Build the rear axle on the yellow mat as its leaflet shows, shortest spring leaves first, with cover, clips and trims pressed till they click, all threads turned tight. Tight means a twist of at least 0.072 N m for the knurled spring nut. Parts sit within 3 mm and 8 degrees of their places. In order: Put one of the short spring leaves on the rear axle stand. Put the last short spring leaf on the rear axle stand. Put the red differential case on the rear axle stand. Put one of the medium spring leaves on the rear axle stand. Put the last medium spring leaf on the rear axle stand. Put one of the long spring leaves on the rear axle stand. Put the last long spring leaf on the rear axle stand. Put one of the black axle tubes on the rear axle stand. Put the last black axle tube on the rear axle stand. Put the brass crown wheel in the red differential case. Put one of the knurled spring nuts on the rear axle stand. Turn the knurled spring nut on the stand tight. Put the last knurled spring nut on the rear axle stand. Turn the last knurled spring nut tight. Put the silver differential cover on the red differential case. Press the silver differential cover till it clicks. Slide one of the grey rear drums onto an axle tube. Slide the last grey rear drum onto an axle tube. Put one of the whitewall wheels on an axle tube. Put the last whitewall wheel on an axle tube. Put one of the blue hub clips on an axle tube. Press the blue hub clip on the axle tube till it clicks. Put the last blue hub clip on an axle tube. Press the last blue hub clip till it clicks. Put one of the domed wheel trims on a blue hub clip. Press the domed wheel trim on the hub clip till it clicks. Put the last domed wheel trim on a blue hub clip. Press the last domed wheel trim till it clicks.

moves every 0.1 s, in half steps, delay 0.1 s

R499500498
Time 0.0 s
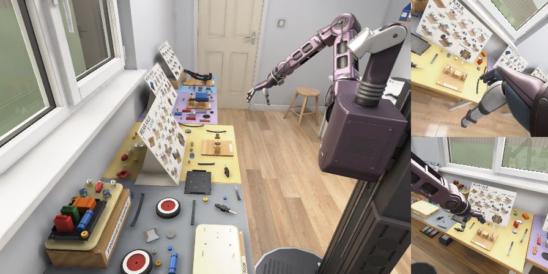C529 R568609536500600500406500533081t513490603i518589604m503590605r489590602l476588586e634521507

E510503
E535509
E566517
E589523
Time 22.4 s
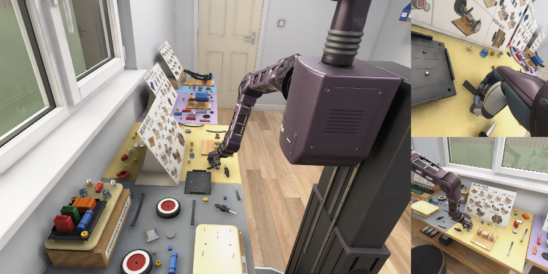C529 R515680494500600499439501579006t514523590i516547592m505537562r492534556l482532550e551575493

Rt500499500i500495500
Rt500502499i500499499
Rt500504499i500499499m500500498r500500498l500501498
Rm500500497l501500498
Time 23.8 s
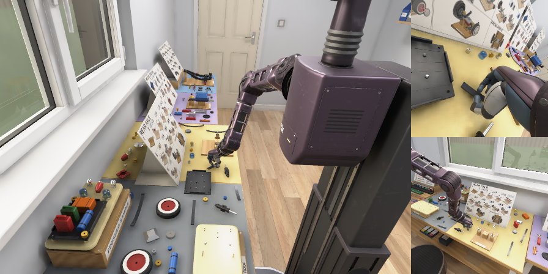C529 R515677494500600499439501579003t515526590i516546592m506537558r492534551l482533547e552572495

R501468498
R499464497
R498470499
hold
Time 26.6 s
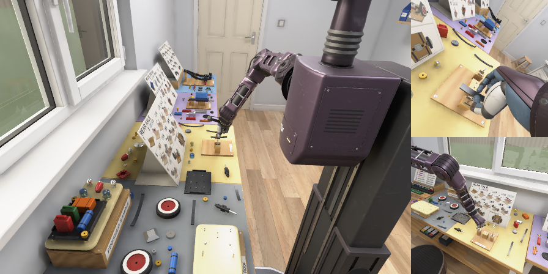C529 R521655524485599495507506600003t515525591i516545592m506537558r492534551l482534546e562554500

R496504494504500506500
R494506493505500509500
R496508494
R499510497
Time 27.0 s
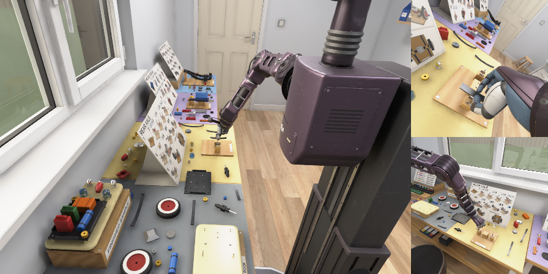C529 R520656524481598497507504600003t515525591i516545592m506537558r492534551l482534546e561555500

R498510499
R499510497
R499512497
R501512498
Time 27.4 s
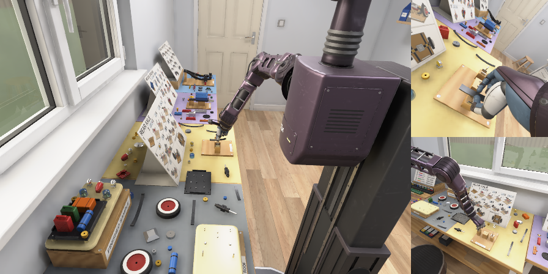C529 R520659524481598497507504600003t515525591i516545592m506537558r492534551l482534546e560557500

R499510497
R499510497
R499510497
R499510497
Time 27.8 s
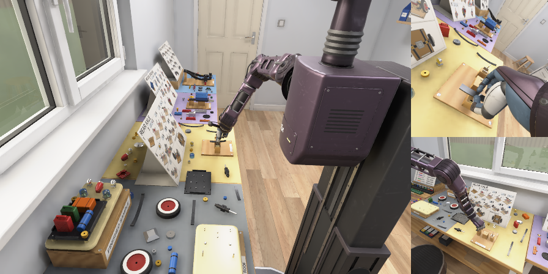C529 R520661524481598497507504600003t515525591i516545592m506537558r492534551l482534546e559559499

R501510498
R501510498
R501510498
R499510497
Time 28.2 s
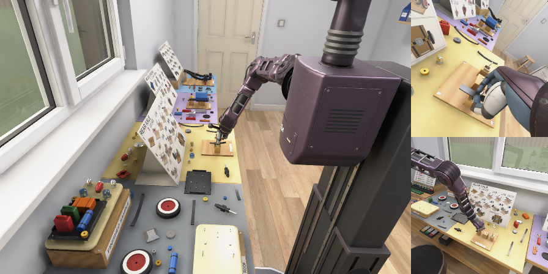C529 R520664524481598497507504600003t515525591i516545592m506537558r492534551l482534546e558561499

R499506497
hold
hold
Rt500502499i501497498
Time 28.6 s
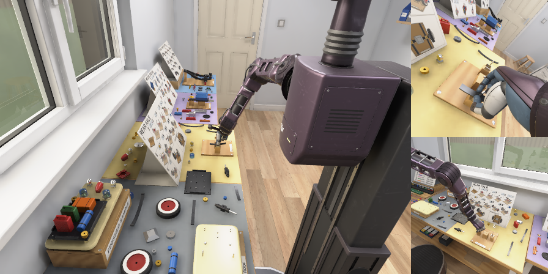C529 R520665524481598497507504600003t515525591i516545592m506537558r492534551l482534546e558562499

Rt500501500i500499500
Rt500499500i500501500
Rt500496500i499504500
Rt500494500i499507499
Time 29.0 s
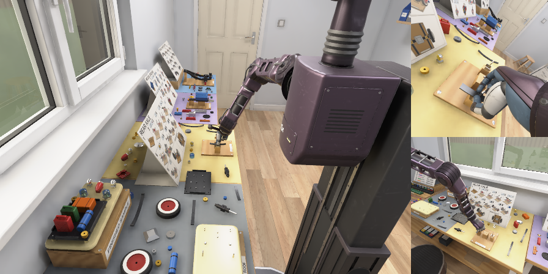C529 R520665524481598497507504600005t515524591i516547592m506537558r492534551l482534546e558562499

Rt500498500i499509500m500500502r500500502l500500501
Rt500501500i499506500m500500503
Rm500500504r500500503
R501494498t500502499l500500501
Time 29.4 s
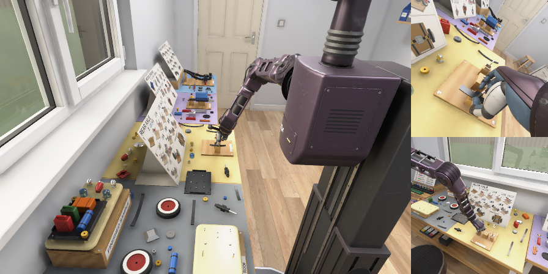C529 R520665524481598497507504600010t515523591i515555592m506536561r492534553l482534547e558562499

R501480498i500500499r500499502l501499503
R501464498
R505452498
R512448497
